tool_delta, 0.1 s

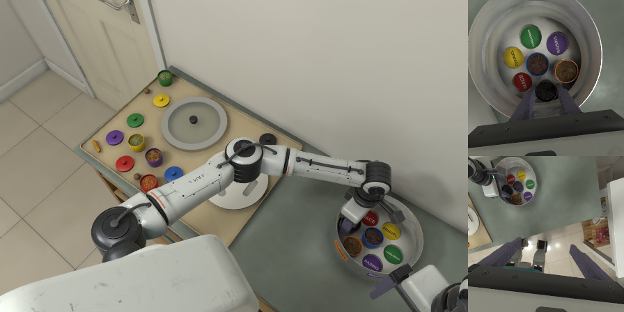R 261 653 63, 0 100 0, 46 0 -89, 128. L 305 973 373, 3 100 -3, -72 0 -70, 53. Base. Camera 1808, -2 85 53, 100 3 0

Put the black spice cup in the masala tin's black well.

R500500500 L500500500500500500514 B500500500
